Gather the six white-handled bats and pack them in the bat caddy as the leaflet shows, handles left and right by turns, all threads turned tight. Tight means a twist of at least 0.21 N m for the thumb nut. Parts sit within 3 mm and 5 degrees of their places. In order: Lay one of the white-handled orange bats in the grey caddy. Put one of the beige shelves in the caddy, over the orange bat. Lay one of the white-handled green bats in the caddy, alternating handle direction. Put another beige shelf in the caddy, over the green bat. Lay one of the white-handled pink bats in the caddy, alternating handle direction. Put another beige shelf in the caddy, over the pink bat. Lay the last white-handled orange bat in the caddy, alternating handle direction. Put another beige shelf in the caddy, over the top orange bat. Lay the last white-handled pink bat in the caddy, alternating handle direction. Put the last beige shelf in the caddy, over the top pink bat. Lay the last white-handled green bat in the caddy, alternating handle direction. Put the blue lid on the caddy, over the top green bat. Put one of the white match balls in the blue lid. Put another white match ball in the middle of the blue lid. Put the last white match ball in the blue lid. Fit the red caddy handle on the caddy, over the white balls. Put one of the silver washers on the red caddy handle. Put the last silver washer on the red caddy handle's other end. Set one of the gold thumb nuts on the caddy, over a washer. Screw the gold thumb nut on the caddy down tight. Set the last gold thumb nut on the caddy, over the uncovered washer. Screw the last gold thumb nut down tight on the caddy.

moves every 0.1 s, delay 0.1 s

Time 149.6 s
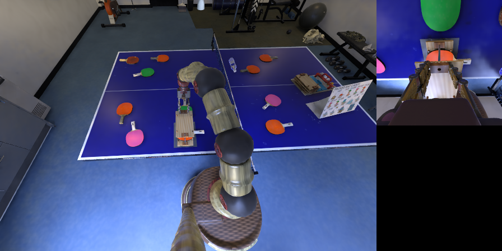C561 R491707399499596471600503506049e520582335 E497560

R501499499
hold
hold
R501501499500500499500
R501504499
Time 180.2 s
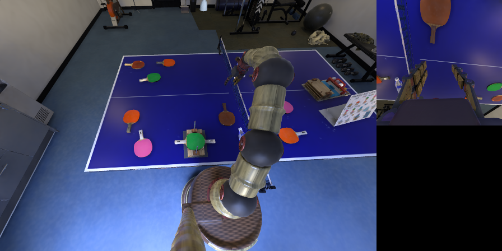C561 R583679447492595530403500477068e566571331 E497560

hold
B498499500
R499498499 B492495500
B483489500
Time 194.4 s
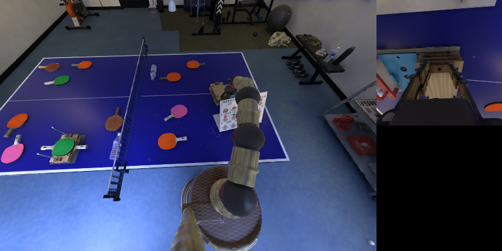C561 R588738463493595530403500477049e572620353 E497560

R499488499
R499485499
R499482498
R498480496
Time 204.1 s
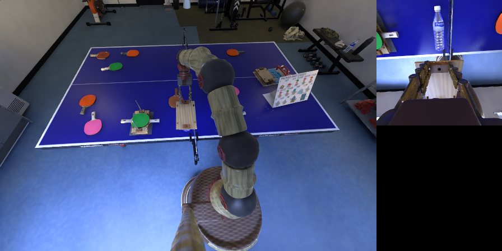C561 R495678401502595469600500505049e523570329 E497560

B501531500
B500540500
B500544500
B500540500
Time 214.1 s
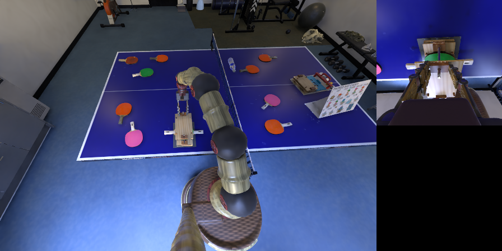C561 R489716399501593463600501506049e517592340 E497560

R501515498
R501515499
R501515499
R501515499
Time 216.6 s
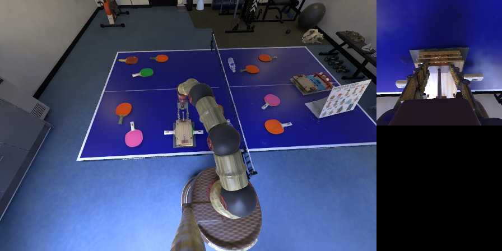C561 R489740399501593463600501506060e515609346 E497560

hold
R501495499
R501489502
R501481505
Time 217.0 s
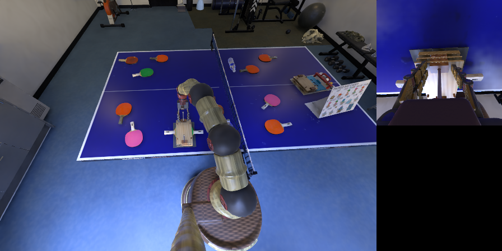C561 R489740399501593463600501506065e515608346 E497560

R501474506
R501466504
R501457501
R502450499
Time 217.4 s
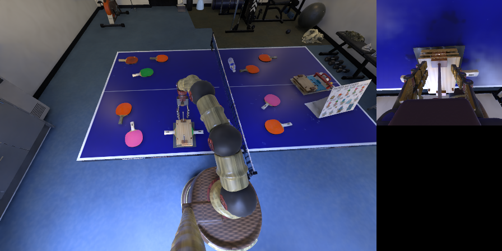C561 R489730401501593464600501506065e516603345 E497560

R502445499
R501444499499500500500
R501443499
R503445500499498500492
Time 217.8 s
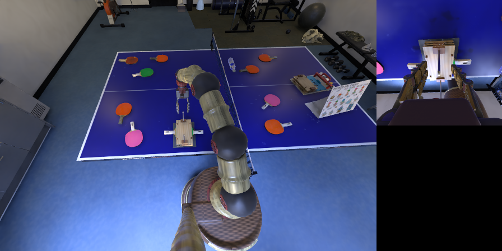C561 R489708402501593464600501506065e518589340 E497560

R507448501500494500500
R512456504502489500500
R518468506503483500500
R524482509503478501500
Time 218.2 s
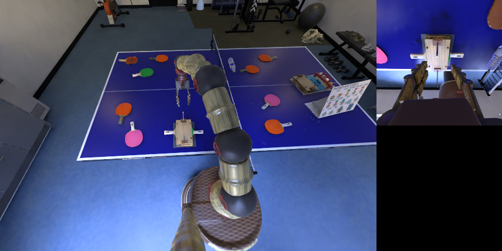C561 R492686403504594466599501514061e520578334 E497560

R528491511504473501500
R530496512505471502500
R530496512505470502500
R530496511505470503500
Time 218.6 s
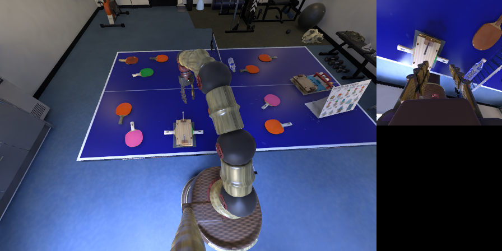C561 R503682408513596474587502550057e523573332 E497560

R530496511505470503500
R530496512504470504500
R530497512504470504500
R530497512503470504500
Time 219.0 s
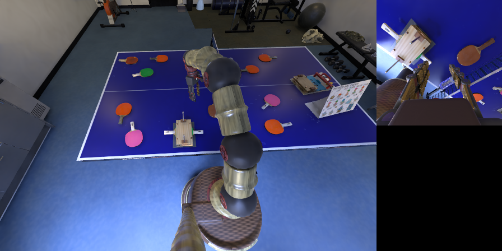C561 R515681414516598487556502583057e528569329 E497560

R529496512503470505500
R529496512502471505500
R530496512501471505500
R529497512501470505500
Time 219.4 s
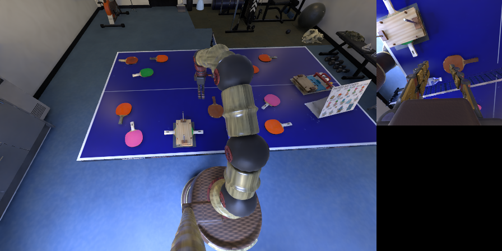C561 R527680420512599497514501599057e535565327 E497560

R529497512500470506500
R529496511499471505500
R529496510499472505500
R526497509499474504500
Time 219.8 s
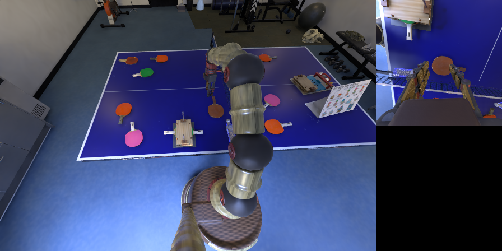C561 R539679425504600500470501595057e543566329 E497560

R521497508499478504500
R515498505499484503500
R511498503499490501500
R506498500500494500500
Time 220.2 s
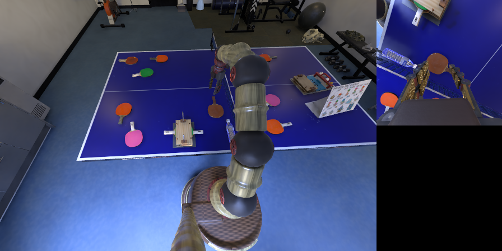C561 R548679429498600499441500581057e548569331 E497560

R502498499
hold
R500498499500500500500
hold
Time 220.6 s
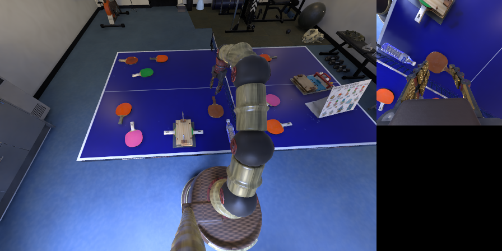C561 R550679430498600498437500577057e549569332 E497560

hold
hold
B499500500
R501498498 B491497500
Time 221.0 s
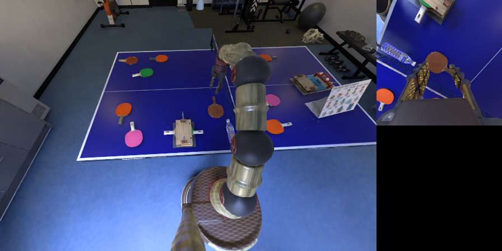C561 R550679430498600498436500577057e549570332 E497560

B477493501
B463489502
B454486502
B453486502
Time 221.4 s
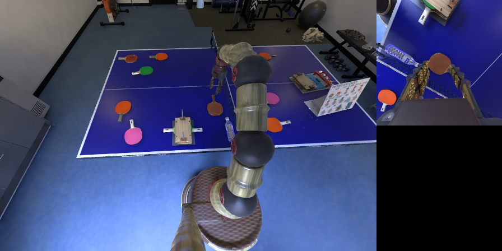C561 R550679427498600498436501577057e550568328 E497560

B459488502
B471491501
B486495500
B496493500
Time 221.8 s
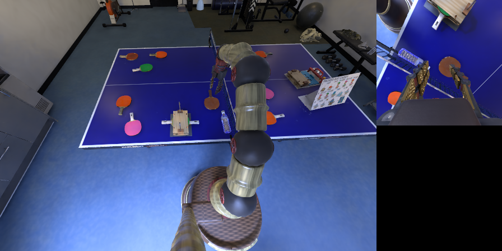C560 R549678431498600499437500577057e548570336 E497560

B498484500
B497473500
B495462500
B493453500
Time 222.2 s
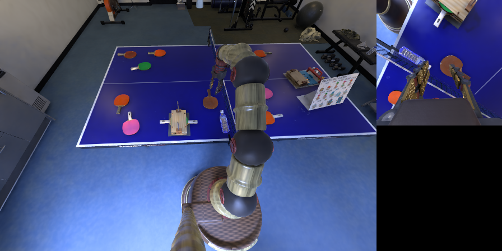C561 R551680429499600498436501577057e552570331 E497560

B492446500
B491442500
R498500501 B491440501
B491441500
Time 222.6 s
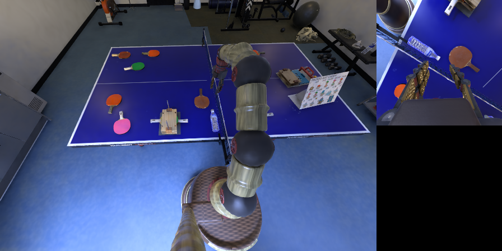C561 R550679430498600498437500577057e549570333 E497560

B491443500
B492448500
B493456500
B495466500
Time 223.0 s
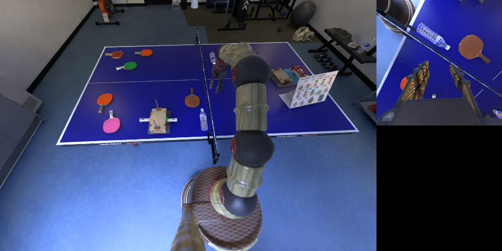C561 R549679430498600498437500577057e548570332 E497560

B496477500
B498488500
B500493500
B502486500
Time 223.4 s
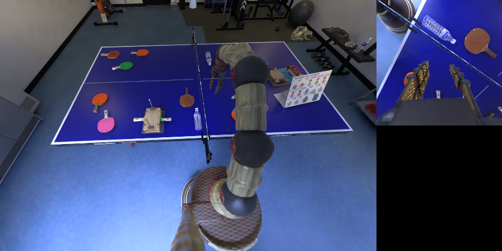C561 R548679430498600498437500577057e547570332 E497560

B504474500
B507462500
B508452500
B509444500
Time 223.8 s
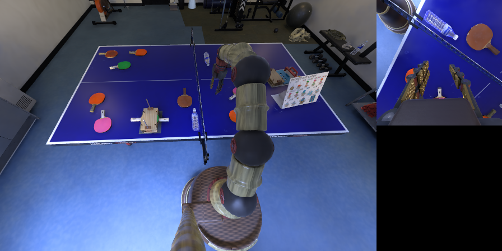C560 R552678430499600498436500577057e552569333 E497560

B510439500
B510438500
B510439500
B509442500
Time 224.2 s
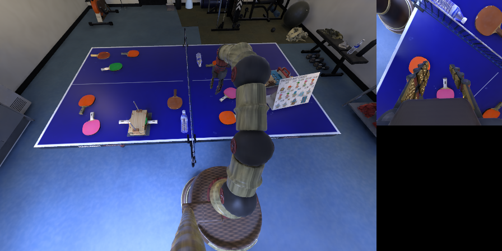C561 R550679430498600498437500577057e549570332 E497560

B508449500
B506458499
B505469499
B503482500
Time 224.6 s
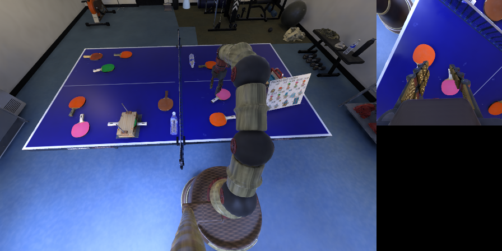C561 R549679429498600498437500577057e547570332 E497560

B502493500
B504497500
B510495500
B516492500
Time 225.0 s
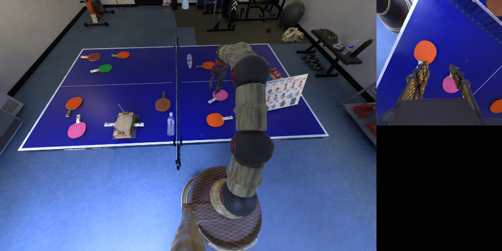C561 R549679430498600498436500577057e549569333 E497560

B520489500
B525487501
B529485501
B531483500
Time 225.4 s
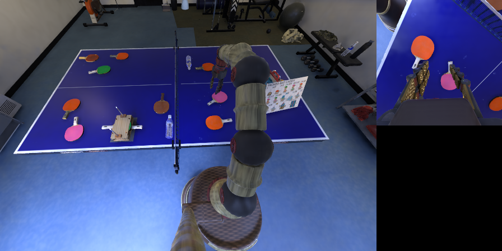C561 R550679430498600498437500577057e549570333 E497560

B532482500
B533483500
B532483500
B529484500
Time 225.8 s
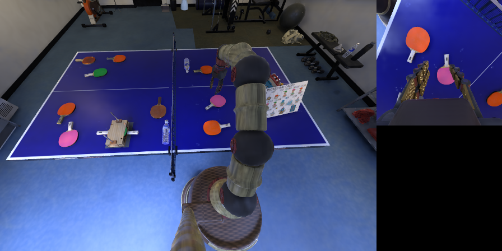C561 R550679430498600498437500577057e549570332 E497560

B526486500
B522488500
B517490500
B512493500
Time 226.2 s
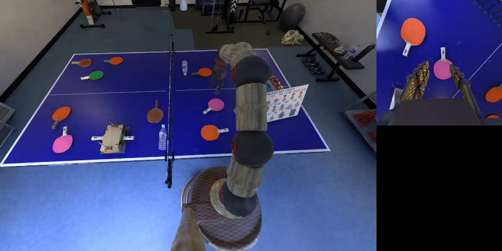C561 R550679429498600498436500577057e549569331 E497560

hold
hold
hold
hold
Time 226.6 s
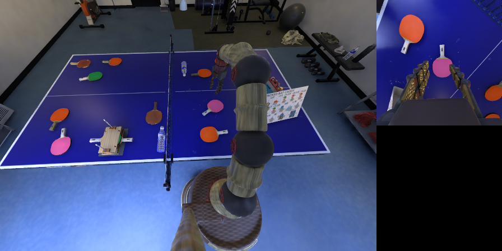C561 R550679429498600498436500577057e549569331 E497560

hold
hold
hold
hold
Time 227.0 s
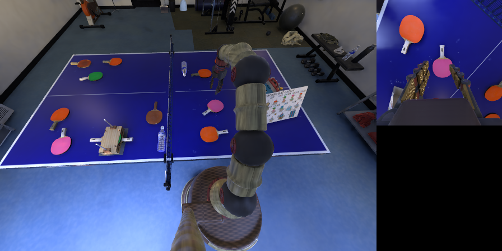C561 R550679430498600498437500577057e549570332 E497560

hold
hold
R500505500
R500513502
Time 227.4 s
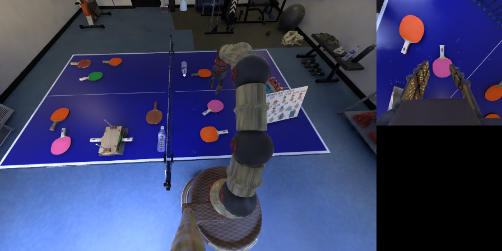C561 R550679430498600498437500577057e549569332 E497560

R499526503
R499535505
R499545505
R499549506
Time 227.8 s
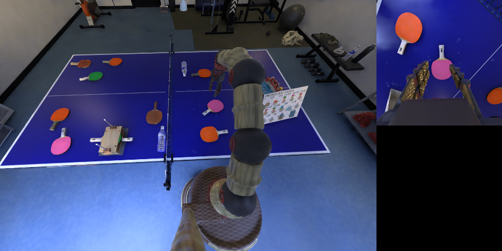C561 R549690432498600498437501577057e549576337 E497560

R498552505
R499552504
R499552502
R499552501
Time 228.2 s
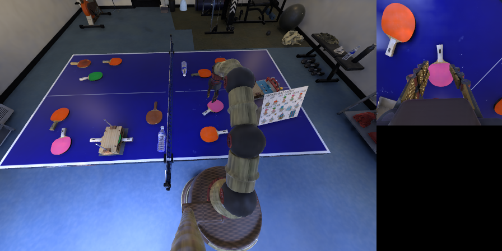C561 R549712434498600497436501577057e549589344 E497560

R500553500
R500552500
R500547499
R500541499
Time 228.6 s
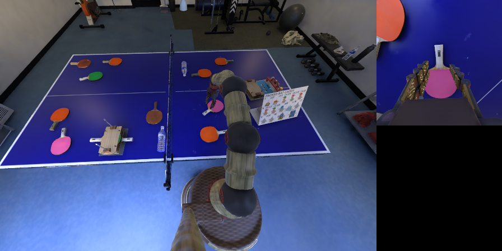C561 R548736435498600497436501577057e549604350 E497560

R500529499
R500517498
R500506499
hold
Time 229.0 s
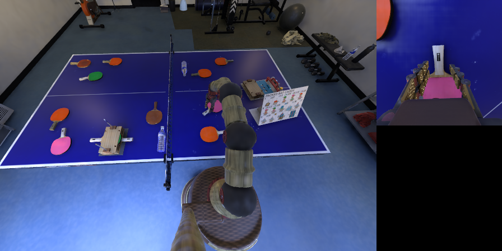C561 R548750435498600498436501577057e549614352 E497560

hold
hold
R501499499
R501501499
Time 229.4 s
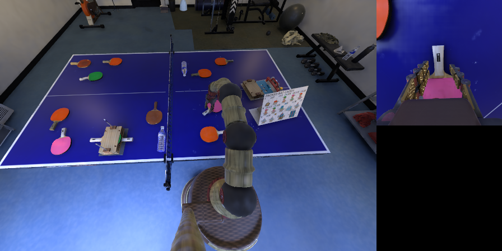C561 R548750435498600498437500577057e549615353 E497560

R501502499
R501503498
R501503498
R501504499
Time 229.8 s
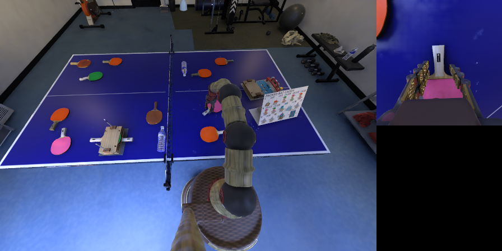C561 R549752435498600498436500577057e549616353 E497560

R501503499
R500503499
R500503499
R500504499
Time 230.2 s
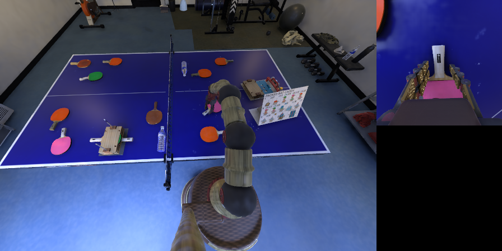C561 R549755435498600498436500577057e549618353 E497560

R501504499
R501504499
R500503499
R500503499
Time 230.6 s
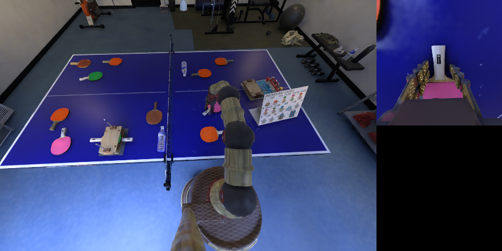C561 R549757435498600498436500577057e549620354 E497560

R500503499
R501503498
R501498498
hold
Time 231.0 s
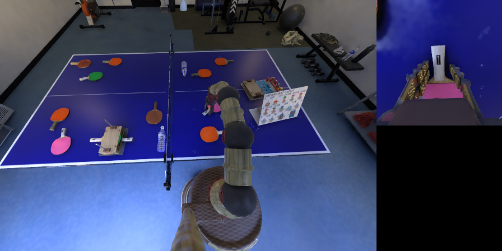C561 R549758435498600498437500577057e549621355 E497560

hold
hold
R500498499
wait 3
R500498499501501500460
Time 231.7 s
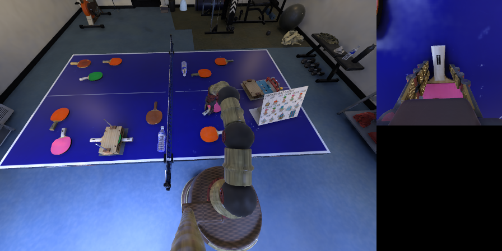C561 R549758435498600498437500577057e549621354 E497560

R500497499501501500460
R500498498500500500460
R501498499
R501498499
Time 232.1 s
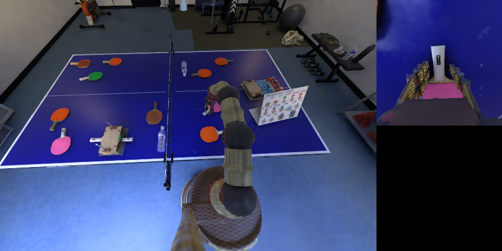C561 R548758435498600498437500578055e549620354 E497560

R500498499500500501460
R500498499500500501460
R501498499500500500465
hold
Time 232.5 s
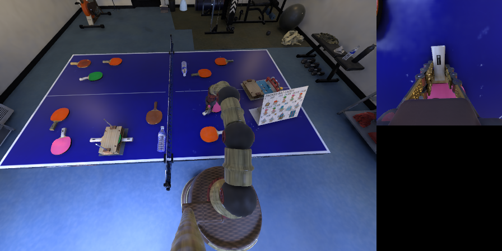C561 R548758435498600498437500578030e549620354 E497560

hold
hold
hold
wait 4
R500495499
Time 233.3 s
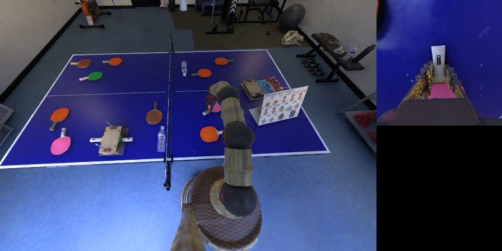C561 R549758435498600498437500578029e549620354 E497560

R500491499
R500488499
R501486499
R501483499
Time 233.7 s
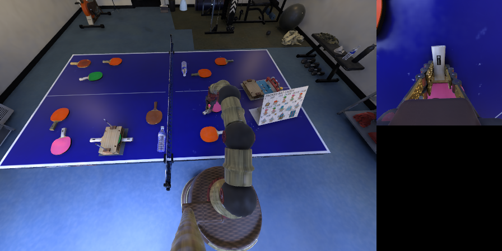C561 R548755434498600498437500578029e549619353 E497560

R500479499
R500473499
R500469499
R501463499
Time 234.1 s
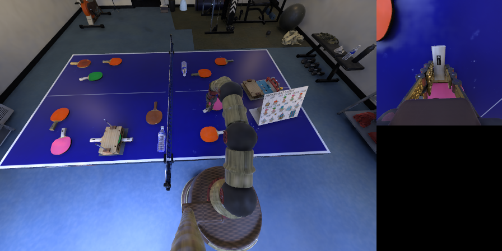C561 R548746434498600498437500578029e549612352 E497560

R501458498
R501452499
R500448499
R500444499
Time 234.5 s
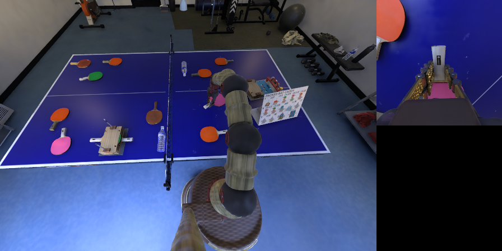C561 R549728434498600499437500578029e549600348 E497560

R500444499
R501445499
R501447499
R500451498500501500500
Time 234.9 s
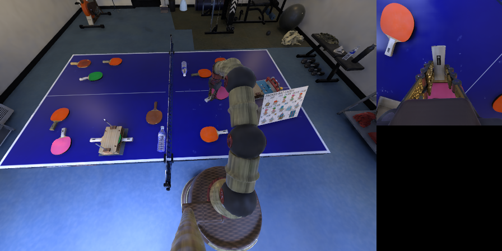C561 R549705435498600498437500578029e549586343 E497560

R499457497500503500500
R499465496500506499500
R499472495500508499500
R498479493500511500500
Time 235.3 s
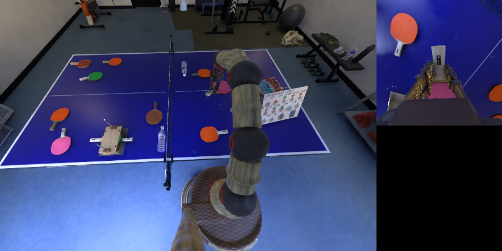C561 R548688434498600499442500582029e549577338 E497560

R497484491500514500500
R496489489500517500500
R495493487500519500500
R494496486500522499500
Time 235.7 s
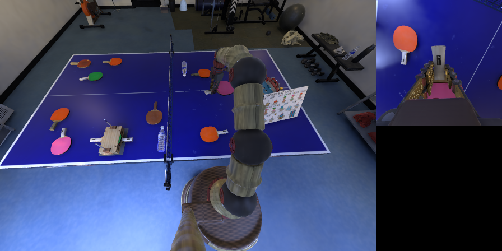C561 R546683430497600499463500593029e548572334 E497560

R494496485500525499500
R494497484500527499500
R494496483500528500500
R494496483500529500500
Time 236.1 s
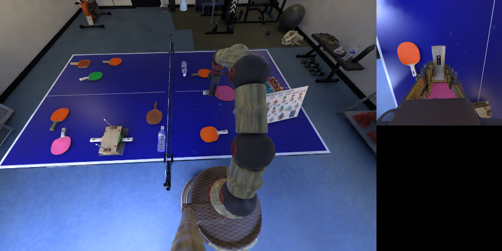C561 R544682424498600500500500600029e547567329 E497560

R493497483500530499500
R493497482500530499500
R493496482500529499500
R493496482500529500500
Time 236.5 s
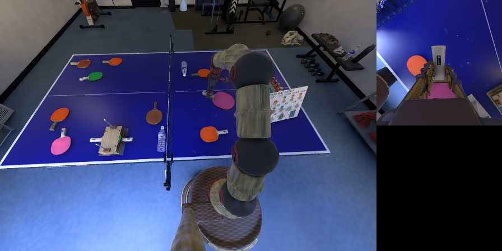C561 R540682417499600501544500590029e545562324 E497560

R494497483499530500500
R494497483499530500500
R493497483499529500500
R493496482500529500500
